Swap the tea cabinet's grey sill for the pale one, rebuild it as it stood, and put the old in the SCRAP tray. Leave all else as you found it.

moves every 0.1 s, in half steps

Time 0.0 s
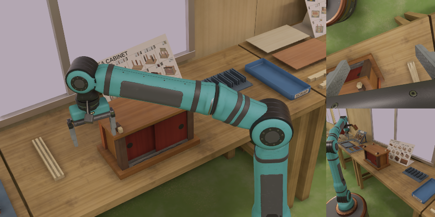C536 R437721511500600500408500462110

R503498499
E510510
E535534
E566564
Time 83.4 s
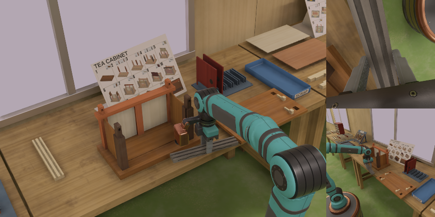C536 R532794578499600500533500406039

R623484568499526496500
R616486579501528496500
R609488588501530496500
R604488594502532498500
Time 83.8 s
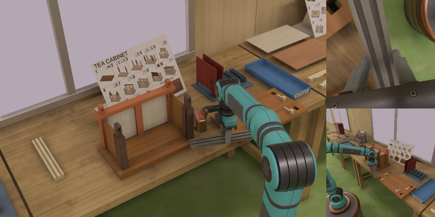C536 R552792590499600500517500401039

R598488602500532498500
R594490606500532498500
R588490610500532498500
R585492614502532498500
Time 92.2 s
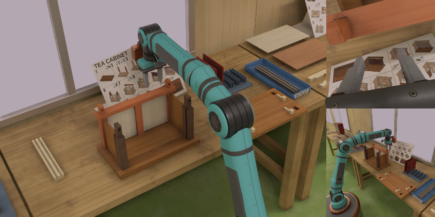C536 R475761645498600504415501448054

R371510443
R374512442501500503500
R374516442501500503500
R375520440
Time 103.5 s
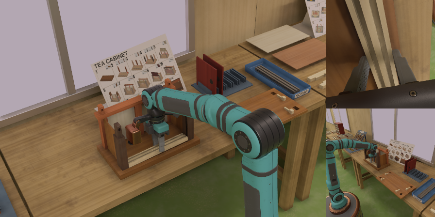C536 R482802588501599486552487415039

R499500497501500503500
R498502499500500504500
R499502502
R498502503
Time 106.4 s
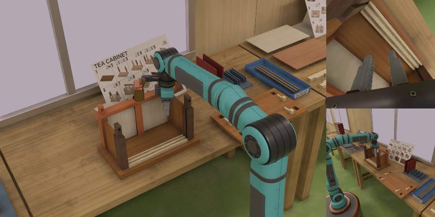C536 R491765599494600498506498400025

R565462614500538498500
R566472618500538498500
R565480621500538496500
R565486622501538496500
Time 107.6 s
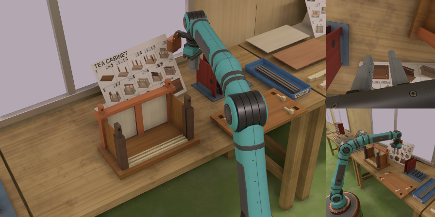C536 R524757664497600500439498420025

R556510623500538497500
R554514622500536497500
R551520617500536497500
R549524609501534496500
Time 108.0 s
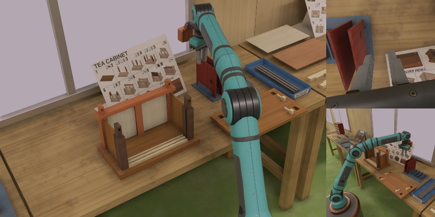C536 R533759685498600500423498436025

R539524585501528496500
R527518558501520498500
R512510528501510498500
R503502509
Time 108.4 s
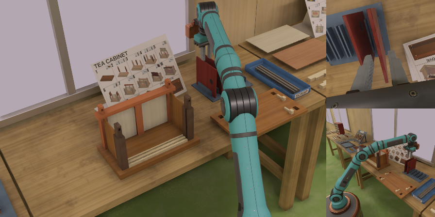C536 R539763698500600500415499447025

hold
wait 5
R498496496
hold
hold
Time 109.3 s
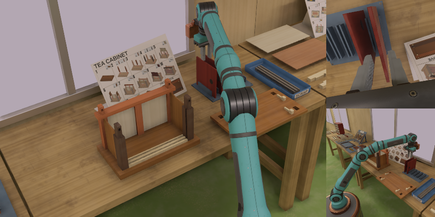C536 R539763698500600500415500447025

R498508496
R498524496
R498544496
R499556497
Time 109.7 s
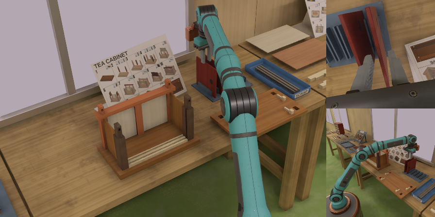C536 R539767698500600500415500447025

R499556497
R499544497
R498526496
hold
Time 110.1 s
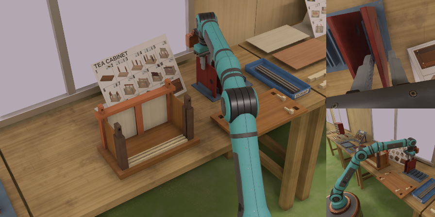C536 R539776698500600500415500447025

hold
R498496499500500500475
hold
hold
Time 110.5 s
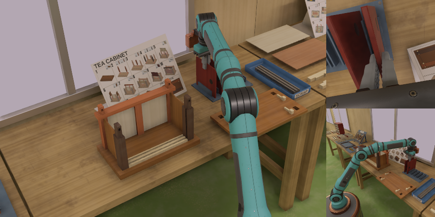C536 R539776698500600500415500447007

R499498497
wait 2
R499482497
R499466497
R499446494500502500500
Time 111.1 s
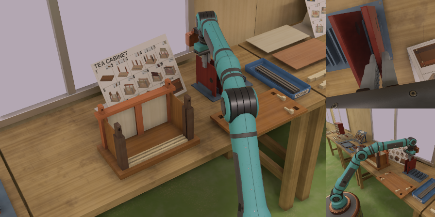C536 R539773698500600500415500447006

R497440486500504500500
R496446465500510500500
R493456438500518500500
R493462405500528500500
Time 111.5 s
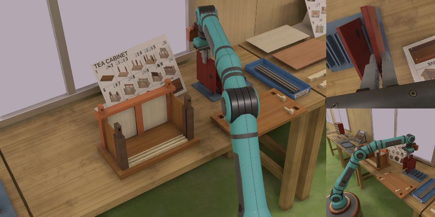C536 R538766694500600500412500452006

R489462382500536500500
R489460369500540500500
R488462365500542500500
R488464364500542500500
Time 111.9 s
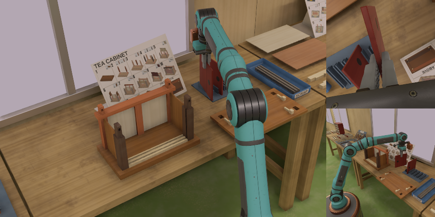C536 R537760673500600500404500473006

R486466365500542500500
R486468364500542500500
R486470364500542500500
R486474362500542500500
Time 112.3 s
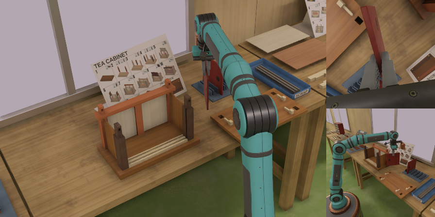C536 R535755650500600500400500498006

R483480362500542500500
R480488361498542500500
R479494361498544500500
R475500364498544500500
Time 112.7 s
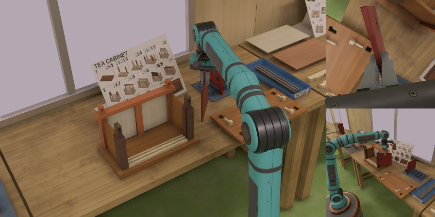C536 R531753624500600500404500527006

R469502365500544500500
R458506368500544500500
R448506372500544500500
R433510381498546501500
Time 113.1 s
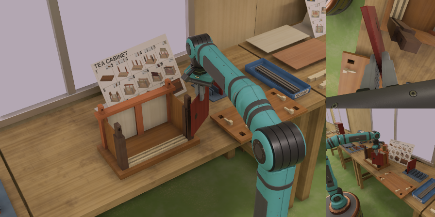C536 R524754601500600500414500551006

R420512393498546501500
R404516407498546501500
R391516422500546500500
R379520438498546501500
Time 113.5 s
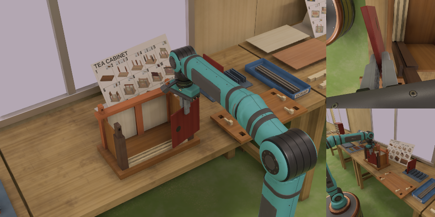C536 R507757586501600500432500573006

R374522451499544501500
R370528464499542502500
R369528471500542503500
R371530477501540503500
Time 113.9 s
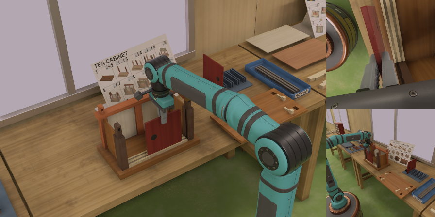C536 R485762580500600500453500588006

R379528482499538502500
R403524488499530502500
R431516495499522502500
R463506497
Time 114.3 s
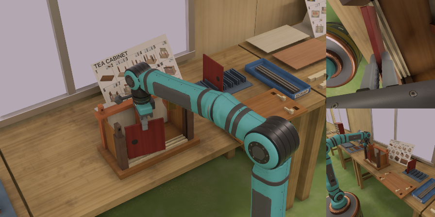C536 R469766577500600500469500595006

hold
hold
R500498500
hold
hold
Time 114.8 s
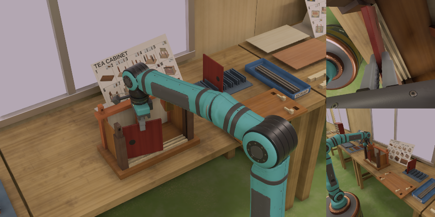C536 R468766577500600500470500595006

hold
R504496499
R506498500
hold
hold
